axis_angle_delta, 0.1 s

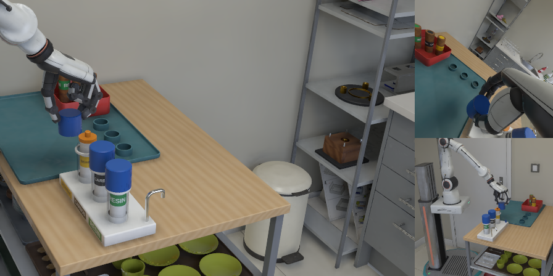R 530 -60 172, 1 0 -100, 98 -21 1, 49, tips 21 30 176, 34 101 178, 9 101 177, -14 60 80, -31 60 72. Base. Camera -385 -1318 915, 67 58 -46, 68 -73 8

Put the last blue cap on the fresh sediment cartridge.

position: -0.2 -0.7 1.5; rotation: -0.02 0.17 0.98 3.0; gripper: 3.4; thumb: 0.3 3.3 -0.9; index: -0.2 -1.9 -0.4; middle: 0.0 -1.5 -0.5; ring: 0.0 0.0 0.0; little: 0.1 0.0 0.0
base: 0.0 0.0 0.0
